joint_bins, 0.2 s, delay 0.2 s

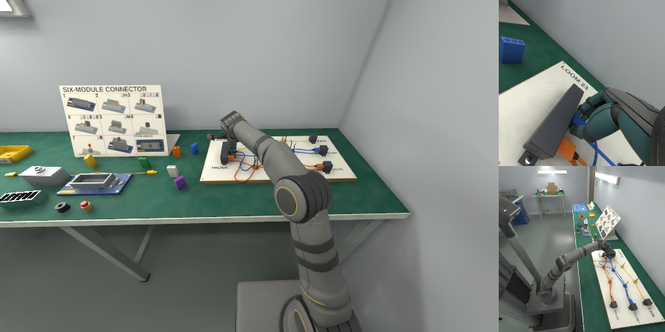R joints -11 34 21 61 -32 54 43, 613 211 42, 2 8 -100, 100 -8 1, 11, tips 11 26 104, 18 50 105, 3 51 106. Torso joints 275. Base. Camera 24 155 475, 75 -2 -66, -3 -100 0

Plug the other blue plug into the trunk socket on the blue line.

128 125 124 132 128 128 138 55 128 126 128 128 130 128 129 129 128 128 128 128 128
